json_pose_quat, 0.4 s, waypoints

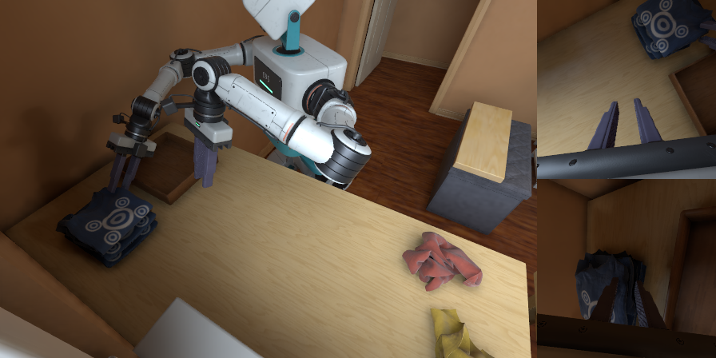R 684 64 68, 58 32 -75, -65 -36 -67, 32. L 454 274 201, 25 6 -97, 24 -97 1, 30. Base. Camera 518 787 690, -31 -64 -71, -90 43 0
{"right": {"position": [0.684, 0.064, 0.068], "rotation": [0.308, -0.804, 0.475, -0.181], "gripper": 0.032}, "left": {"position": [0.454, 0.274, 0.201], "rotation": [0.012, -0.984, -0.123, -0.129], "gripper": 0.030}, "base": [0.000, 0.000, 0.000]}

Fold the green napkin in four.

{"right": {"position": [0.675, 0.060, 0.076], "rotation": [0.308, -0.804, 0.476, -0.181]}}
